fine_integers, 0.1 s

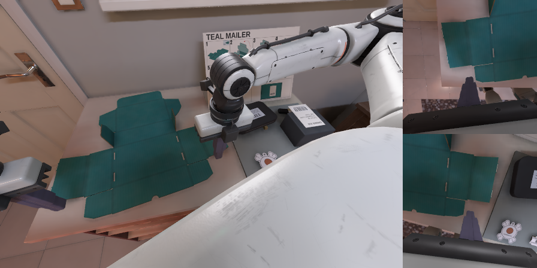R 312 -205 935, 0 0 -100, -20 -98 0, 0. L 397 219 935, 0 -1 -100, -19 -98 1, 0. Base. Head -31 52. Camera 135 -39 1332, 53 -32 -78, -51 -86 0
31245,-20492,93466,-31262,3100,-49,0,39679,21946,93516,31222,-2954,-17,0,0,0,0,-5394,8992

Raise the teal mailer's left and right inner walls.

32484,-21930,97166,-31277,3101,-12,28,41498,22839,97216,31234,-2964,-47,48,4,0,-3,-5391,8991
